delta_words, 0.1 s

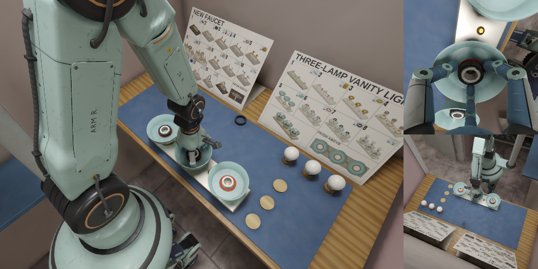R -57 648 369, 0 100 -1, -85 -1 -52, 56, tips 0 -36 146, 31 18 146, -31 18 146. Base. Camera 743, -4 82 57, 100 4 0

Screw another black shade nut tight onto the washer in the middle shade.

R right 0 cw 2 close 8t500504500i497499500m504498500 B500500500
